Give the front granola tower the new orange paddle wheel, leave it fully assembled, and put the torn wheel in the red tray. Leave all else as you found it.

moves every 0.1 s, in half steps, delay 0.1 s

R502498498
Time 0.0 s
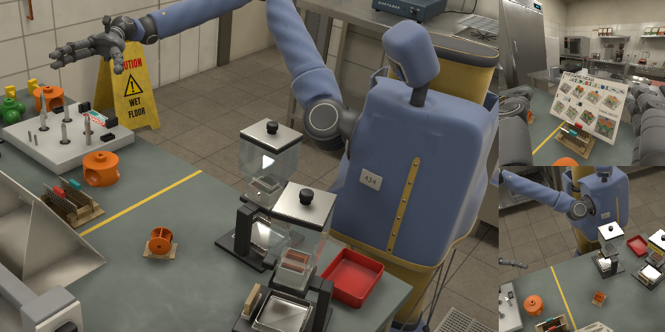C533 R403655618481506402402500519153t500408677i515590678m485590678e528619732

B496502500
B486508500
B473515500
B461522500
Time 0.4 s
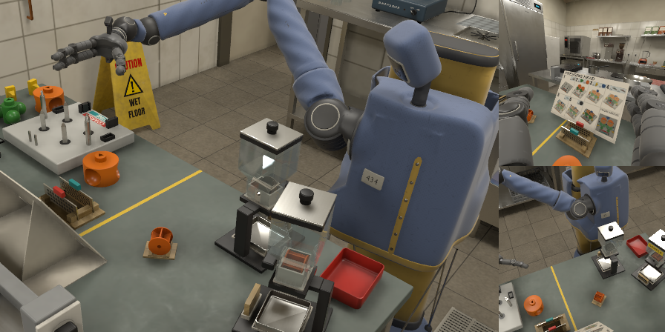C533 R408656620481507402402500519153t500408677i515590678m485590678e533619735

B453526500
B450528500
B452528500
B457525500
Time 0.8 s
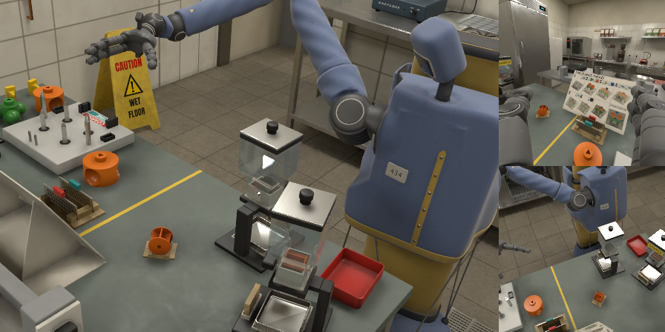C533 R429655632481506402402500519153t500408677i515590678m485590678e554619746

B467519500
B479511500
hold
hold
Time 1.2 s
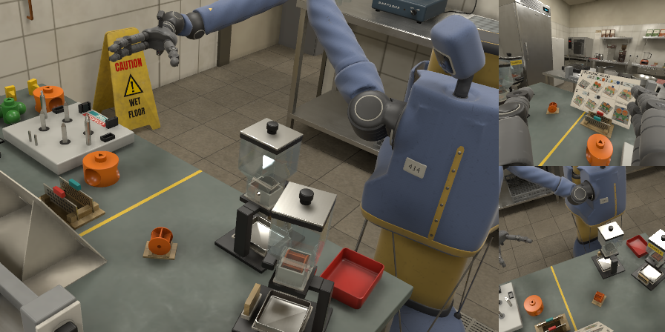C533 R439655637480506402402500520153t500408677i515590678m485590678e563620751

hold
hold
hold
hold
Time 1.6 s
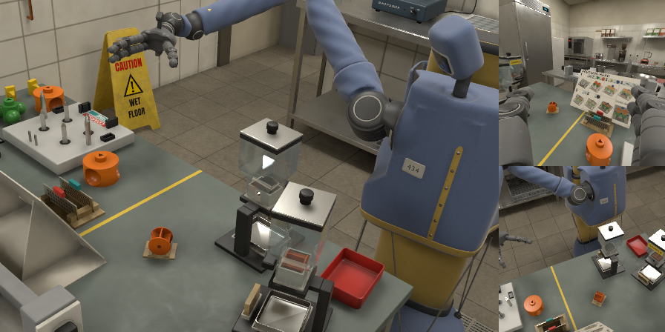C533 R439655637480506402402500520153t500408677i515590678m485590678e563619751

hold
R522494479507500497500t500502500i500498500m500498500
R545488459513502493500t500511500i500489500m500489500
R569478438520504490500t500512500i500488500m500488500
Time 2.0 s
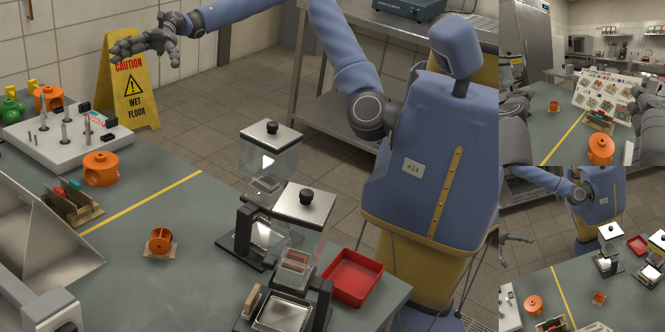C533 R443654633480511403402501520152t500412677i515586679m485586679e567613749

R578478430524504487500t500510499i500489499m500489499
R577480432524504487500t500508499i500497499m500497499e557438469
R566484440522504488500i500496500m500496500e546500518
R563482445520504488500t500501502i500495501m500495501e535538546
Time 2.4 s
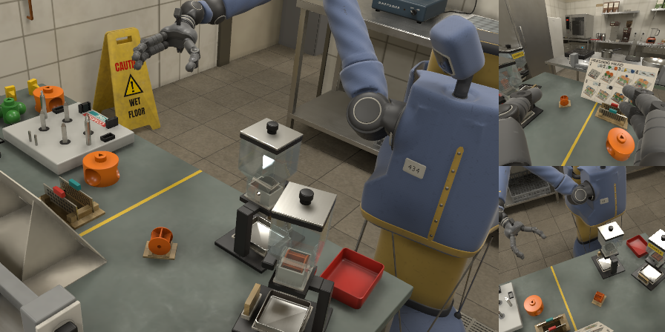C533 R458651619479529407403507524129t500425676i515576678m485576678e580601744

R573478437524506487500t500495500i500499500m500499500e526538540
R584474427528508488500t500501501i500497501m500497501e520520521
R589472422528508488500t500517501i500487501m500487501e507502505
R587474422528508488500t500503500i500500499m500500499e489494494
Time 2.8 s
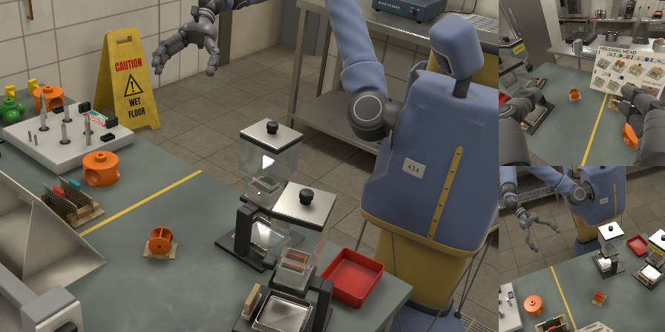C533 R472647607478544413405510530126t500424677i515572679m485572679e584606749

R585476422528508486500t500498499i500503499m500503499e471492485
R585476422528510486500e457488476
R584476421528510488500t500497499e445480466
R584476421527510491500e434472452
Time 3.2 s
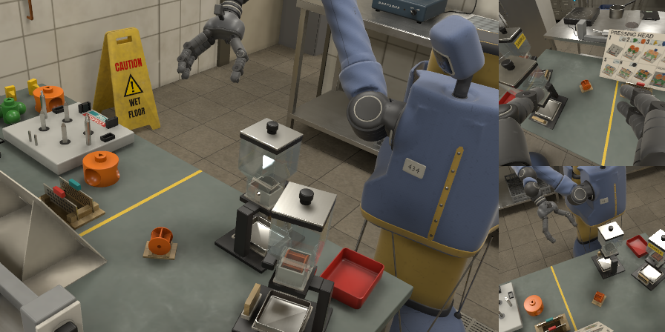C533 R492642589477564427409512540124t500426677i515572678m485572678e577602744

R584478421526510489500e431464436
R584478421526510489500e432454422
R582480421525510491500e452440409
R579480424525510491500e466432401
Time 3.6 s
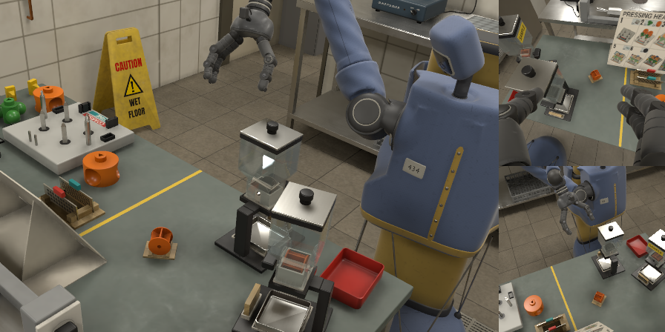C533 R510639573476578443414510549125t500425677i515573678m485573678e566591728

R579482424525512491500e495420391
R579488422523512492500e506420385
R573492425521510494500e485440389
R565500435519508494500e451466393
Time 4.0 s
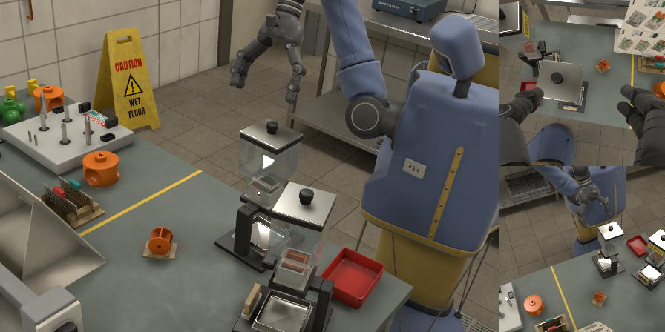C533 R526636557476588460419505558125t500425677i515573678m485573678e566575703

R552506443517508495500e435482396
R537516450515508495500e439488406
R525520463511506496500e451494424
R515514481508502498500e470500459
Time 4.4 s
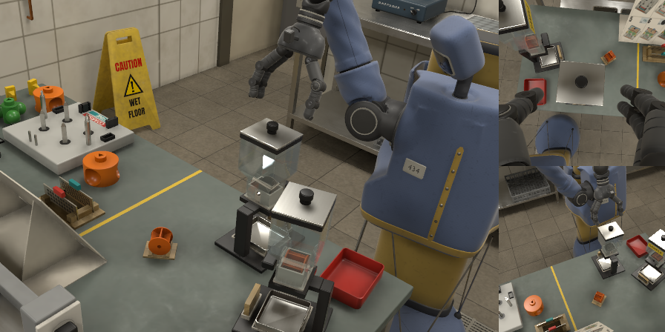C533 R534640547477593472423500564125t500425677i515573678m485573678e555571683

R507502497502500500500
hold
hold
hold
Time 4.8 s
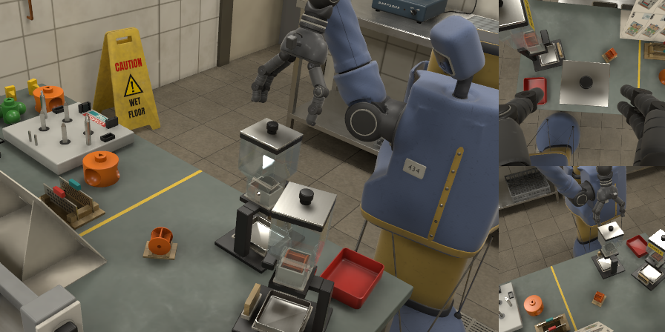C533 R534640546477593472423500564125t500425677i515573678m485573678e554571681

hold
R504496499
hold
hold
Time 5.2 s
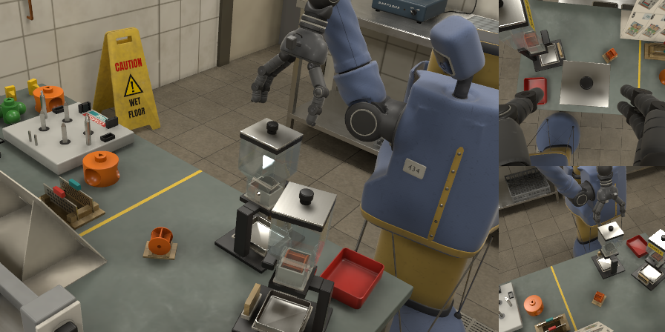C533 R534640546477593472423500564125t500425677i515573678m485573678e554571681

hold
R500516502e463518497
R494538501e436532494
R487556498e435534492
R487562496500502500500e447530492
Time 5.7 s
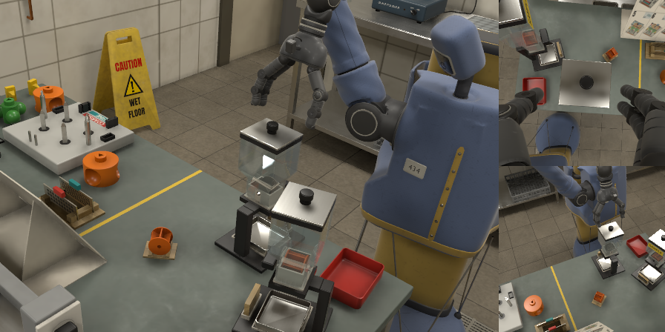C533 R533646546477593472423500564125t500425677i515573678m485573678e545575680

R490562492e433538482
R491560485e430540477
R489552484e447530480
R492540489e469518488
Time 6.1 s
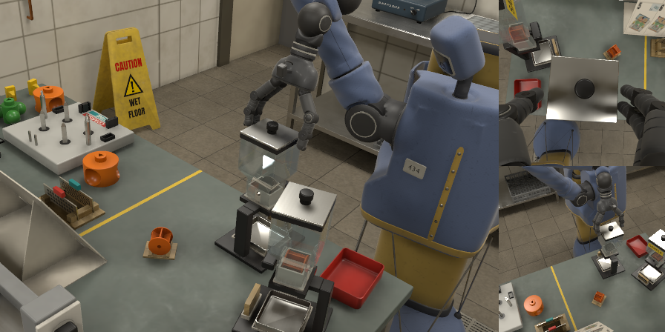C533 R530660543477593473423500564125t500425677i515573678m485573678e533582675

R497526494e478512494
R501516496e485510497
R502508498
hold
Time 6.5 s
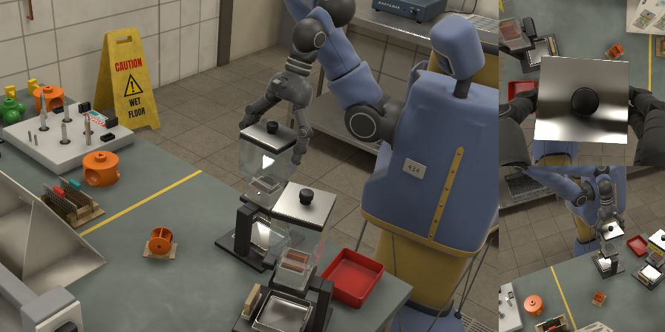C533 R529665542477593473424500564125t500425677i515573678m485573678e531583674

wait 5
R502496502
hold
hold
hold
Rt500507500i500495500m500495500
hold
